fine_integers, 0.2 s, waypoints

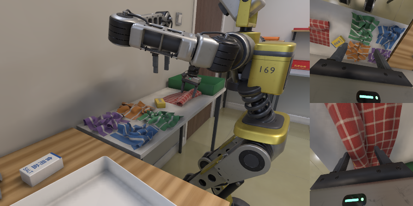R 392 -264 37, 17 1 -98, 98 4 17, 74. L 352 96 252, 0 0 -100, -4 100 0, 79. Base. Camera -150 805 413, 57 -75 -35, -79 -61 1
39233,-26398,3672,20878,21755,1937,7400,35194,9650,25180,593,-31396,-33,7869,0,0,0

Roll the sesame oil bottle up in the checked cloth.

39281,-26360,3508,20187,20937,3188,7099,35206,9629,25197,592,-31399,-39,7869,4,-1,1
